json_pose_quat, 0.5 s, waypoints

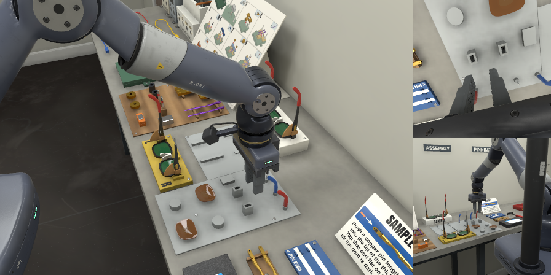R 624 94 75, 3 2 -100, -24 97 1, 24. Base. Camera 482 -470 657, 6 78 -62, 99 -11 -3
{"arm": {"position": [0.624, 0.094, 0.075], "rotation": [0.017, -0.122, 0.992, 0.006], "gripper": 0.024}, "base": [0.000, 0.000, 0.000]}

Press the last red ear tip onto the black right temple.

{"arm": {"position": [0.684, 0.075, 0.057], "rotation": [0.019, -0.122, 0.992, 0.003]}}
